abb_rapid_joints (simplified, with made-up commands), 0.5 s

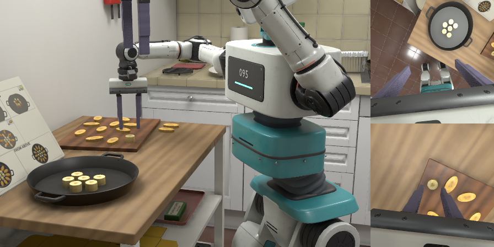R joints 75 96 -71 111 93 -93 -59, 335 -488 74, 1 0 -100, 96 -27 1, 48. L joints 147 -14 -136 37 -14 109 -140, 440 -19 405, 0 0 -100, 0 -100 0, 128. Torso joints 340. Base. Camera 804 1228 556, -36 -90 -26, -93 37 -1
T_ROB_R: MoveAbsJ [74.7,95.7,-70.6,111.2,93.0,-93.0,-58.6], v10, fine, tool0;
T_ROB_R: g_MoveTo 48.0;
T_ROB_L: MoveAbsJ [147.2,-13.7,-135.6,37.5,-14.4,109.1,-140.4], v10, fine, tool0;
T_ROB_L: g_MoveTo 128.0;
Set_torso [340.0];
Set_base [0.0,0.0,0.0];

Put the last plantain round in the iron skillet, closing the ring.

T_ROB_R: MoveAbsJ [71.8,94.8,-73.0,110.7,90.8,-88.9,-57.9], v60, fine, tool0;
T_ROB_L: MoveAbsJ [147.2,-13.8,-135.7,37.3,-14.4,109.2,-140.5], v10, fine, tool0;
